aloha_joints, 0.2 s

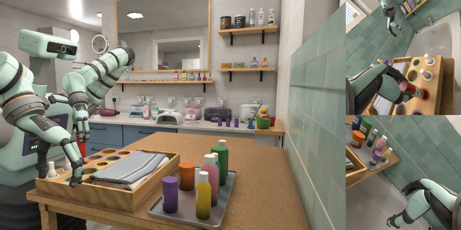R joints 108 101 -77 116 -116 79 -159, 530 -338 142, 0 0 -100, 100 0 0, 66, tips 13 0 104, 18 78 105, 3 78 105. L joints 151 48 -91 138 105 -67 114, 322 -39 129, 0 0 -100, -82 57 0, 19, tips 13 -22 104, 18 -55 106, 3 -53 105. Torso joints 145. Base. Camera 859 -653 307, -33 93 -14, 94 33 0
[2.643, 0.838, -1.594, 2.402, 1.834, -1.173, 1.988, 0.23, 0.013, -0.022, 0.104, 0.018, -0.055, 0.106, 0.003, -0.053, 0.105, 1.891, 1.767, -1.339, 2.018, -2.023, 1.374, -2.768, 0.82, 0.013, 0.000, 0.104, 0.018, 0.078, 0.105, 0.003, 0.078, 0.105, 0.145, 0.000, 0.000, 0.000]

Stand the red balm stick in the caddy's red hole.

[2.631, 0.817, -1.605, 2.421, 1.790, -1.169, 2.033, 0.06, 0.014, -0.036, 0.100, 0.017, -0.043, 0.103, 0.003, -0.049, 0.104, 1.892, 1.767, -1.339, 2.019, -2.024, 1.374, -2.768, 0.82, 0.013, 0.000, 0.104, 0.018, 0.078, 0.105, 0.003, 0.078, 0.105, 0.145, 0.000, 0.000, 0.000]
